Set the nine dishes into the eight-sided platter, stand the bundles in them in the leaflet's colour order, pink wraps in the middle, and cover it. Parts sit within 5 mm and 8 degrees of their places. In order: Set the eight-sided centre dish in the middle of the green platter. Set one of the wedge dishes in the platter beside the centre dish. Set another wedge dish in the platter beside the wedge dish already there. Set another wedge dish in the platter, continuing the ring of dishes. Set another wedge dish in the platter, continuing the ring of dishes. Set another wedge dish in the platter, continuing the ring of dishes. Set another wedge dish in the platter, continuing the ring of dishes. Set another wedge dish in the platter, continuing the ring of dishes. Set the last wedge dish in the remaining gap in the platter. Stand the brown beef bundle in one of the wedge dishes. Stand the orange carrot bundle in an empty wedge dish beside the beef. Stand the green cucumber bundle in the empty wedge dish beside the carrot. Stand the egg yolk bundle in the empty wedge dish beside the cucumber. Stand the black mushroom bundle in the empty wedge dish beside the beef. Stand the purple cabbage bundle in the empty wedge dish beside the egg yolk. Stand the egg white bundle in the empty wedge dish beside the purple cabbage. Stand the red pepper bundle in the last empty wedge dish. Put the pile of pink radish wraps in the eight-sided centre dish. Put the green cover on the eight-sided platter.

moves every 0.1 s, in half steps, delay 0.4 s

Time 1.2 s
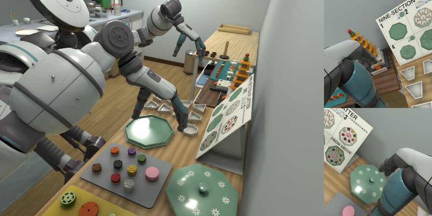C533 R501589374501600500598499478119t521486652i530630654m506630655e406587304 L538589522500600500402500522119t522514652i530370654m506370654e469594617

hold
R500502500
Re496496501 L500502500e496496503
Re494492499 Le492490503
Re490486500 Le489484506
R500502500e487482498 Le487482506
Re484480499 L500502500e485478509
Re484478499 Le483476509
Re482476499 L500502500e481474510
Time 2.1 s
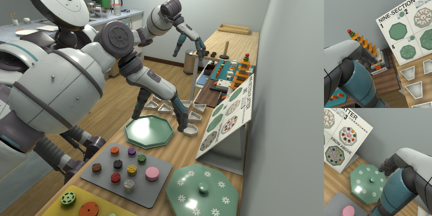C533 R502589374501600500598499478119t521486652i530630654m506630655e405587303 L538589522500600500402500522119t522514652i530370654m506370654e468593617

R498502500e482472499 Le479470510
Re482470499 Le479466510
Re482470499 Le481466510
Re484472499 Le483470507
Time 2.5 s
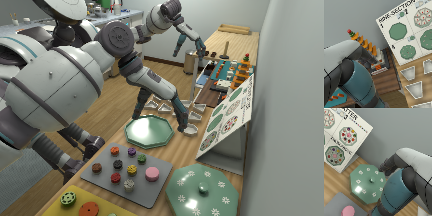C533 R502589374501600500598499478119t521486652i530630654m506630655e402582303 L538589522500600500402500522119t522514652i530370654m506370654e466588619

Re484472499 Le483470507
R500500500e484470499 Le483466507
Re484470499 L500498500e485468507
R498500500e488476500 Le487472506
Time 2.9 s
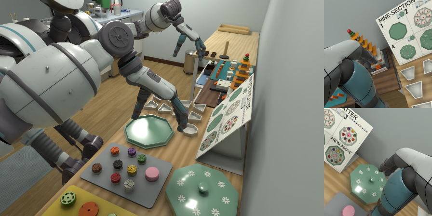C533 R501590374500600500598499478119t521486652i530630654m506630655e398576303 L538589522500600500402500522119t522514652i530370654m506370654e462581620

Re490480500 Le489478504
R500498500 L500498500
Re496488501 Le494488503
hold
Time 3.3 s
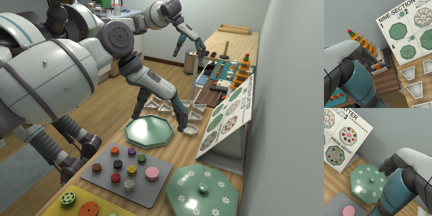C533 R501590374500600500598500478119t521486652i530630654m506630655e395569303 L538589522500600500402500522119t522514652i530370654m506370654e458573622

hold
hold
hold
B499500500
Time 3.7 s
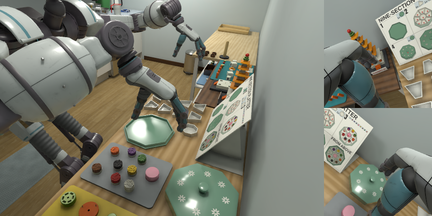C533 R501590374500600500598500478119t521486652i530630654m506630655e394567303 L538590522500600500402500522119t522514652i530370654m506370654e457571622

B493499496
B480498490
B465498483
B453497478
B444496474
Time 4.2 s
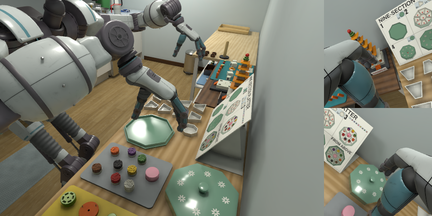C533 R501590374500600500598500478119t521486652i530630654m506630655e392566303 L538589522500600500402500522119t522514652i530370654m506370654e456571622

B439496471
B438497470
B441497472
B448497475
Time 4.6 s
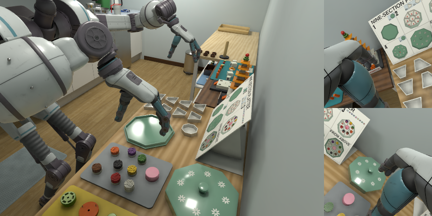C533 R485590369500600500597500474119t521486652i530630654m506630655e373566304 L528590516500600500403500526119t522514652i530370654m506370654e450571620

B458497480
B471498486
B485499492
hold
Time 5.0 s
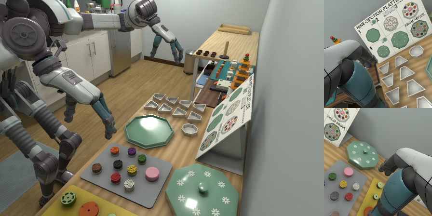C533 R448589364501600500594499466119t521486652i530630654m506630655e333566308 L504589506500600500406500534119t522514652i530370654m506370654e437571617

hold
hold
hold
hold
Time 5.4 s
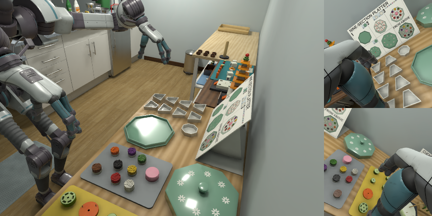C533 R429589362501600500592499461119t521486652i530630654m506630655e311566312 L491588502501600500408501539119t522514652i530370654m506370654e430571615

hold
hold
hold
hold
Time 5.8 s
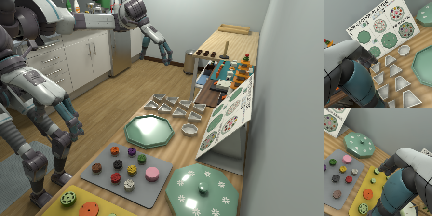C533 R431590362500600500592500461119t521486652i530630654m506630655e312566312 L493589501500600500408500539119t522514652i530370654m506370654e430571615

Li501500500
Li502500500m501500500
Li503500500m502500500
Lm503500500
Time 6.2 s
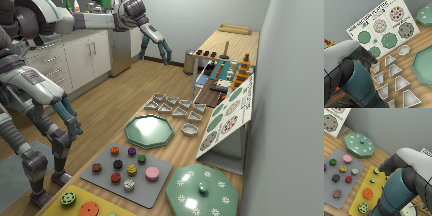C533 R430589362500600500592499461119t521486652i530630654m506630655e312566312 L492589501500600500408500539119t522514652i530370654m506370654e430571615

hold
Li501500500
hold
hold
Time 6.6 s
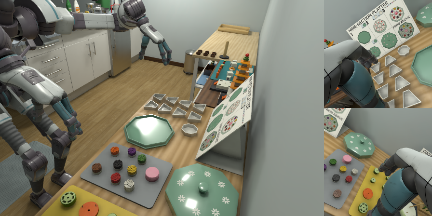C533 R430589362500600500592499461119t521486652i530630654m506630655e312566312 L492589501500600500408500539119t522514652i532371654m507370654e430571615

L511512485500506500500t500498501i500505501m500502500
L527528469500512500500t500495501i500508501m500506500
L543546450500518500500t500492501i500510500m500509500
L556558434500524500500t500489501i500510500m500510500
L564566425500528500500t500488501i500504500m500510500
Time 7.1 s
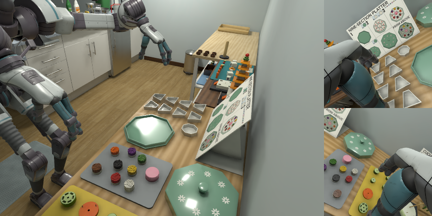C533 R430589362500600500592499461119t521486652i530630654m506630655e312566312 L492589501500600500408501539119t522514652i534371654m509370654e430571615

L567568422499530498500i500503500m500505500
L567570422499530498500t500501499i500501500m501500500e540540431
L567570422499530498500t500501500i500506500m500504500e539536428
L566568420499530498500t500504499i500501500m500502500e538536424
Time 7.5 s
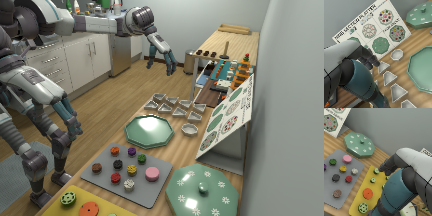C533 R430589362500600500592499461119t521486652i530630654m506630655e312566312 L502599490500600500415500552102t522505653i533384655m509380654e436577607

L566570420497530499500t500499499
L567568422497530499500t500501499
L567568422499530498500t500498499
L565566422499528496500t500493501i500504500m500504500
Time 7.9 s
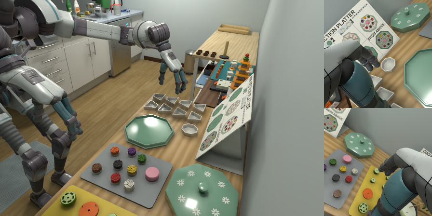C533 R430589362500600499592499461119t521486652i530630654m506630655e312566312 L517614473499600501429499570094t522501654i533387655m509385654e446586591

L560566426499526496500t500499500i500499500m500499500
L547562444499522498500t499500500i500499500m500499500
L533558462499514498500t500502499
L517550483499506498500e501512474
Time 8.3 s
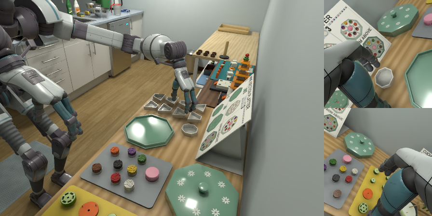C533 R430589362500600499592499461119t521486652i530630654m506630655e312567312 L531629456499600501446499584093t522499653i533386655m509386654e453593572

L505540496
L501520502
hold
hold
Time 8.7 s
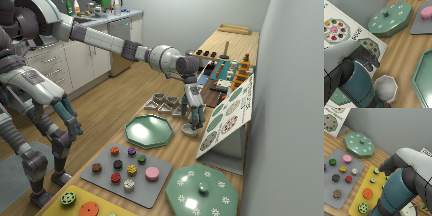C533 R430589362500600500592499461119t521486652i530630654m506630655e312567312 L540642445499600501458499591091t521498653i533386655m509386654e457598555

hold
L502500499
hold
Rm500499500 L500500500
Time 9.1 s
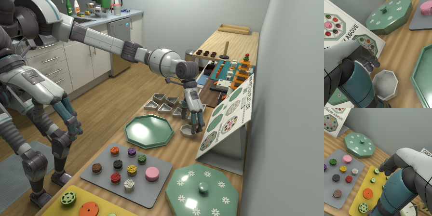C533 R430589362501600500592499461119t521486652i530630654m506630655e312566312 L540646446499600500458499591092t522498653i533386655m509386654e457600554

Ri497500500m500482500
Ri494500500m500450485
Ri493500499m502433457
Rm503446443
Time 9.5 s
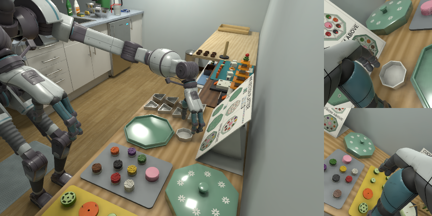C533 R430589362500600500592499461119t521486652i530630654m506630655e312566312 L540646445500600500458500591092t522498653i533386655m509386654e457600554

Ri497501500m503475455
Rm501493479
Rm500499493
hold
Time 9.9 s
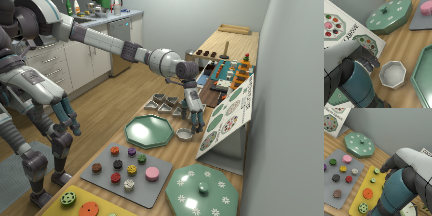C533 R430589362501600500592499461092t521486652i524629653m507568626e312566312 L540646445500600500458500591092t522498653i533386655m509386654e457600554

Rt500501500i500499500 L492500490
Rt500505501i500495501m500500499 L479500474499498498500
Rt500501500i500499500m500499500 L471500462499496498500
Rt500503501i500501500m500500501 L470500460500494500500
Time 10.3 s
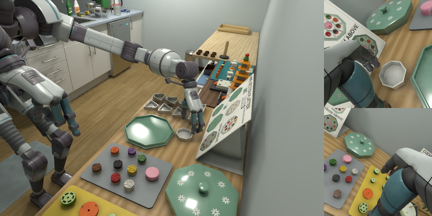C533 R430589362501600500592499461085t521486652i522628653m508555593e312566312 L540646445500600500458500591092t522498653i533386655m509386654e457600554

Rm500500501 L478500470
hold
L499502498
hold
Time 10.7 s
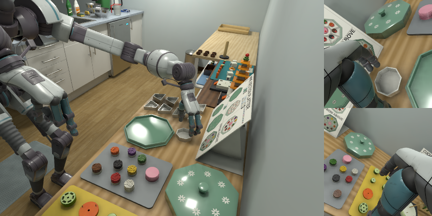C533 R430589362500600500592499461078t522489652i522621655m508554593e312566312 L536646440500600500456500590092t522498653i533386655m509386654e456601553

L500500500
L500508500
L500524500
L500538500t500495500i500503500m500504500
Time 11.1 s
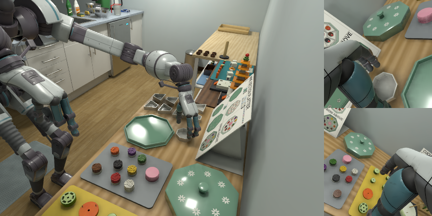C533 R430589362500600500592499461078t522491653i522625654m508554593e312566312 L534646437500600500455500589092t522498653i533386655m509386654e457602551

L500540500t500493500i500505500m500505500
L500528500t500493500m500505500
L500512500t500494500i500505500m500505500
Lt500495500i500505500m500505500
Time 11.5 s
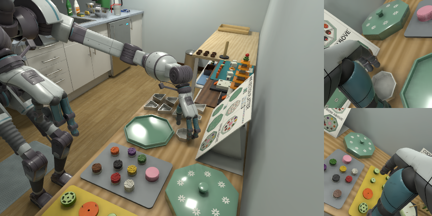C533 R430589362501600500592499461078t522491653i522625654m508554593e312566312 L534649437500600500455500589091t522498653i533386655m509386654e456602551

Lt500495500i500505500m500505500
Lt500495500i500505500m500505500
Lt500499500i501500500m500501500
Lt500493500i500502500m500502499
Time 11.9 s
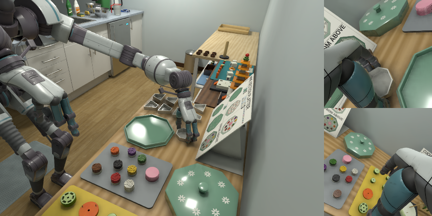C533 R430589362500600500592499461078t522491653i522625654m508554593e312566312 L534654437500600500455500589077t522490653i533392655m509392654e455605550

Lt500488500i500505500m500504499
Lt500484499i499507500m500506499
Lt501486499m500507499
Lt501485499i499508500m500508499
Rt500501500i500498500 L500490500
Rt500505501i500495501m500500498 L500468500e507482506
Rt500501500i500499500m500500499 L490446502e507474514
Rt499503500i499498500 L472434504500502500500e505474524
Rt500506501i500493501m500500499 L444444510500506500500e496486540
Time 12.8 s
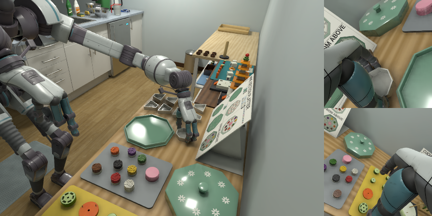C533 R430589362500600500592499461078t522491653i522625654m508554593e312566312 L534654437500600500455500589071t522486653i533395655m509395654e455605550

Rt500500499i500499500m500500501 L409466515500510500500e486498559
Rt500501499i500498499 L386486519501512502500e478506568
Rt500501499i500499499 L377496520499512503500e474508567
Rt500505500i500497500 L384502520499512503500e474508561
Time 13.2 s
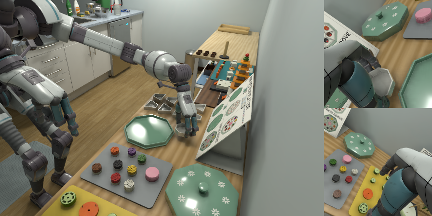C533 R430589362500600500592499461074t522494654i522621655m508554592e312566312 L531645437500600500456500590071t522487653i533395655m509395654e456601553

Rt500506500i500496500 L394508519501512502500e476508550
Rt500506500i500495500 L419518513501510502500e481510535
Rt500505500 L455528506
Rt500505500i500496500m500500499 L482528503
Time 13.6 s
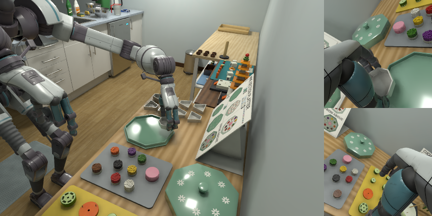C533 R430589362501600500592499461068t522497653i522617655m508554593e311566312 L509640441501600500462501593071t522487653i533395655m509395654e452601567

Rt500512501i500490501m500500496 L494514500
Rt500501500i500499500m501500500 L498504501501502502500
Rm500500501 L500500500
hold
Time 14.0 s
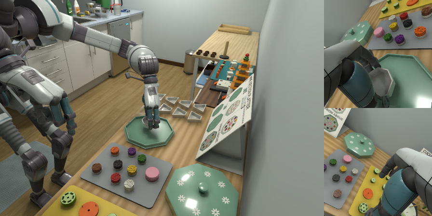C533 R430589362501600500592499461059t522504653i522612655m508554593e311566312 L492643444501600500468501595071t522487653i533395655m509395654e448603575

hold
Rt500502500i500499500 L499514498500498500500
Rt500507500i500494500m500500499 L500526496500496500500
Rt500503500i500497500m500500501 L499532496
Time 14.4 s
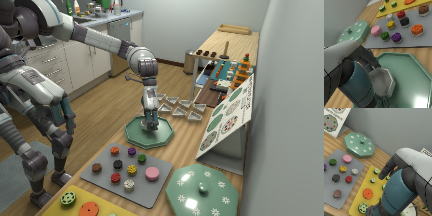C533 R430589362501600500592499461052t522508653i522608655m509554592e312566312 L491645444500600500469500595071t522487653i533395655m509395654e447604575

Rt500505500i500496500m500500501 L499526498
Rt499500500i500499500m500500501 L499516498
L500506500
Rt500499500
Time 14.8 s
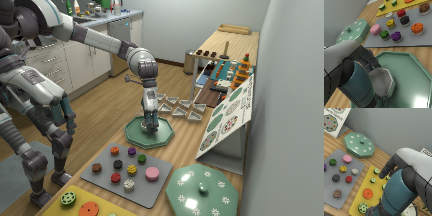C533 R430589362500600500592499461050t522510653i522606655m508554592e312566312 L492649443500600500468500595071t522487653i533395655m509395654e447606574

hold
Lt501489500i500506500m500506500
L500502500t500496500i500502500m500502500
Lt500501500i500499500m500499500
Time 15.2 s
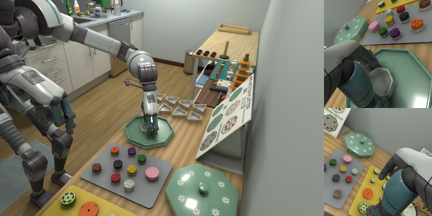C533 R430589362501600500592499461048t521511653i522605655m508554593e312566312 L491652443500600500468500595071t522486653i533395655m509395654e446607574

hold
Lt500501500i500499500m500499500
Li500499500m500499500
Lt500503500i500497500m500497500
Lt500508500i500494500m500494500
Rt500502500i500499500 L500496500t500507500i500495500m500495500
Rt500503500i500498500m500500499 L500478500t500504500i500498500m500498500
Rt500508500i500492500m500500497 L502458506t500497500i500502500m500502500
Rt500502500i500498500m500500499 L506450532497502499500t500492500i500505500m500506500
Rt500503500i500497500 L509456565496506500500t500490500i500508500m500509500
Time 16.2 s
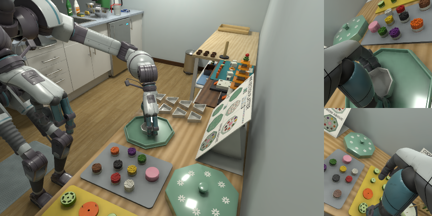C533 R430589362500600500592499461048t522511653i522605655m508554593e312566312 L491652443500600500468500595080t521491653i534391655m509391654e446607574

Rt500512499i501489499m500500499 L513474598494512500500t500489500i500510500m500511500e470462586
Rt500502500i500496500m500500501 L514490617494514502500t500489500i500511500m500511500
L517498626493514503500t500490500i500511500m500511500
Rt500503500i500497500m500500501 L517502626492514501500t500491500i500511500m500511500
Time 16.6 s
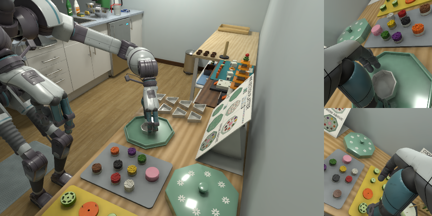C533 R430589362500600500592499461040t522516653i522599655m508554591e312566312 L492645445501600500468501595081t522492653i534391655m509390654e447604577

Rt499500500i500499500m500500501 L517502626492514501500t500492500i500511500m500511500
Rt500504500i500496500 L517502626494514500500t500491500i500511500m500511500
Rt500503500i500497500 L517502626494514500500t500491500m500505500e449458568
Rt501509499i501491499m500500497 L517502626494514500500t500492500i500506500m500505500e452456561
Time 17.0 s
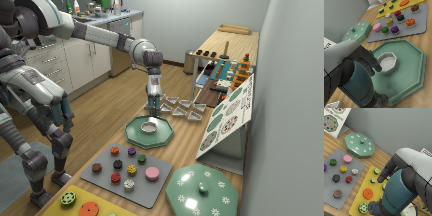C533 R430589362501600500592499461034t522520653i522595655m508554592e311566312 L495641468501600495477505597055t522479653i534403655m509404654e438597596

Rt500501500i499500500m500501500 L518502628494514500500t500497500i500504500m500504500e454460554
Rt500499500i499502500m500500501 L517504624494514500500t500501500i500501500m500501500e457466546
L516506611494512500500t500496499i500503499m500502499e468472533
L514512595494510502500t500499500i500501500m500501500e477478524
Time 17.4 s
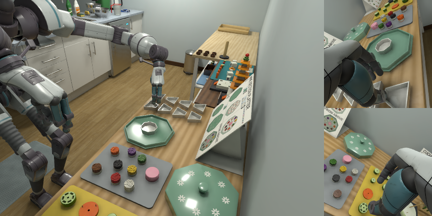C533 R430589362501600500592499461029t521523653i522591655m508554593e311566312 L498641494501599489487511599031t522469653i534417655m509417655e426589613

L509522563498508501500t500498500i500502500
L502528529t500495498i500503499m500503499
L501520508t500499500i500499500m500501500
L501508502501500502500i500499500m500499500
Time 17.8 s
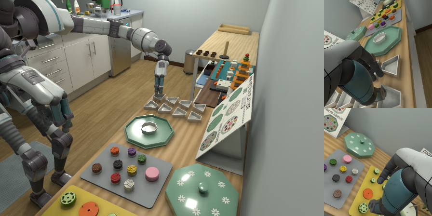C533 R430589362501600500592499461027t521525653i522591655m509554593e311566312 L501642520501599484497516599025t522466653i534420655m509419654e417581623

Lm500499501
hold
L500504500
L498518501
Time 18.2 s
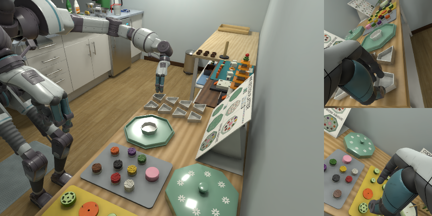C533 R430589362501600500592499461028t521525653i522591655m509554593e312567312 L503646528500598482501518598019t522462652i534422654m509422654e416580625

L498532501t500498500i500501500m500502500
L498538501t500495500i500504500m500505500
L498534501m500506500
L498520501t500495500i500504500m500506500
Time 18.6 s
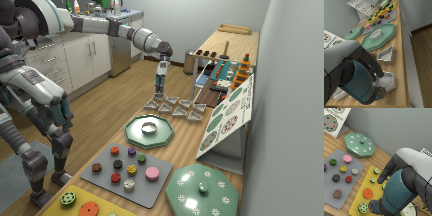C533 R430589362501600500592499461028t521525653i522591655m509554593e312567312 L502646529500598482501518598021t522463653i534421654m509421655e416580625

Lt500496500i500504500m500506500
L501500502t500496500i500504500m500506500
Lt500496500i500505500m500506500
Lt499496500i500505500m500501499
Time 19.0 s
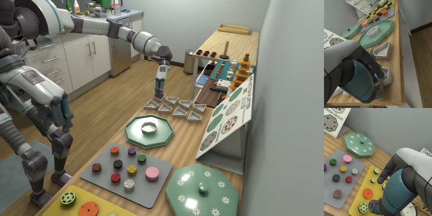C533 R430589362500600500592499461028t521525653i522591655m509554593e312567312 L502653529499598482501518598014t522459653i534424654m509425655e416583624

Lt499496500i500505500
L500500500t500501500i500505500
Lt501491497i499504498m499507498
Lt502480493i498508496m499511496
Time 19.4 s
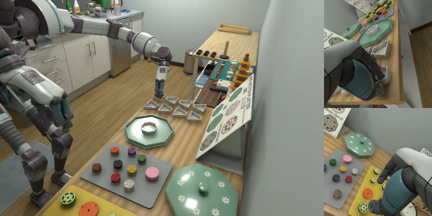C533 R430589362501600500592499461028t521525653i522591655m509554593e312567312 L502654529500598482501518598004t522455653i534429655m509432655e415583624

Lt503471488i497511495m498514494
L500496500i497511495
L500478500i497512495m499513494
L500456496500498500500
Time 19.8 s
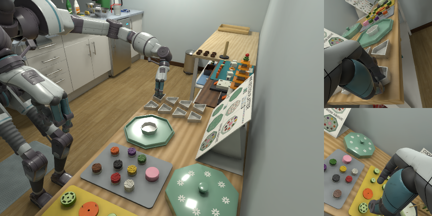C533 R430589362501600500592499461028t521525653i522591655m509554593e312567312 L502654529500598483501517598001t522454653i534433655m509432654e415583624

L497438482502488499500
L494434462503476501500
L491452441503464501500
L490480427504456500500
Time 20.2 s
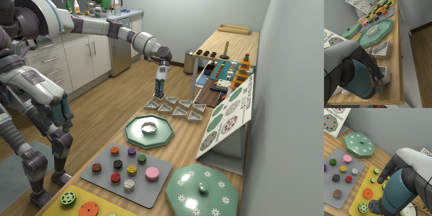C533 R430589362500600500592499461028t521525653i522591655m509554593e312567312 L502651529500598483501517598000t521451653i533433654m509434654e415582625

L488496421504452500500
L489498425502454499500
L488500428500456500500
L488498428499456498500
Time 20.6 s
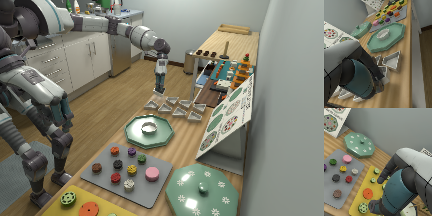C533 R430589362500600500592499461028t521525653i522591655m509554593e312567312 L501641522502599485485515598000t522451653i533433654m510434654e414577626

L487500426501454497500t503474489m498514493e520552469
L488500423501452497500e523586453
L489502414501446497500e532606432
L488502404500440496500
